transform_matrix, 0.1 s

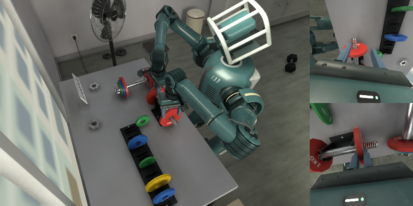R 382 -19 970, 0 -1 -100, 27 -96 1, 13. L 363 186 1026, 1 0 -100, 100 1 1, 58. Base. Camera 539 714 1732, -13 -64 -75, -98 19 1
right matrix: 0.964 0.267 0.004 0.382 0.267 -0.964 -0.009 -0.019 0.002 0.009 -1.000 0.970; gripper: 0.013
left matrix: -0.006 1.000 0.010 0.363 1.000 0.006 -0.001 0.186 -0.001 0.010 -1.000 1.026; gripper: 0.058
base: 0.000 0.000 0.000

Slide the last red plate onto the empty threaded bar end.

right matrix: 0.963 0.268 0.006 0.382 0.268 -0.963 -0.008 -0.017 0.004 0.009 -1.000 0.969; gripper: 0.023
left matrix: -0.006 1.000 0.009 0.363 1.000 0.006 -0.001 0.186 -0.001 0.009 -1.000 1.026
